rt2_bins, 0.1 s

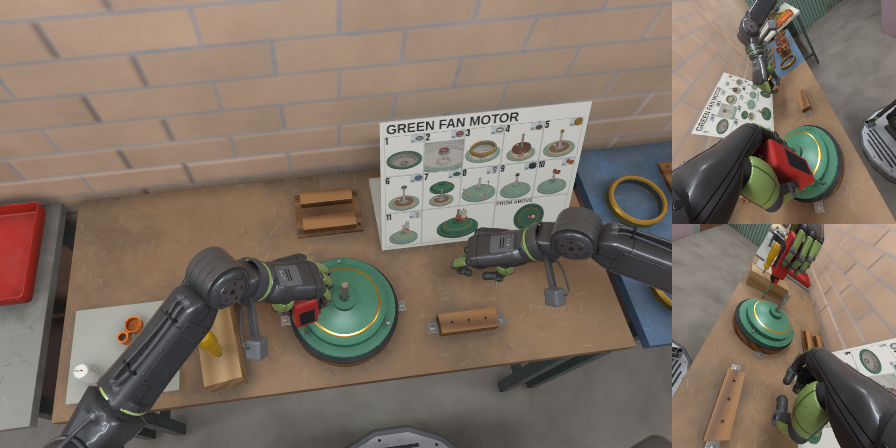R 448 -135 915, -1 0 -100, 35 94 0, 7, tips 18 31 106, 18 63 108, 7 43 74, -9 40 66, -21 39 60. L 407 194 990, 1 1 -100, -24 97 1, 35, tips 15 -22 124, 24 -72 126, 4 -73 126, -12 -88 122, -28 -87 109. Base. Camera 139 171 1799, 45 -6 -89, -13 -99 0

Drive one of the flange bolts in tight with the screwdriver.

0 128 128 128 128 128 128 236 128 128 128 128 128 128 128 128 128 128 128 128 128 128 128 128 128 128 128 128 128 201 128 128 128 128 128 128 128 128 128 128 128 128 128 128 128 128 128 128
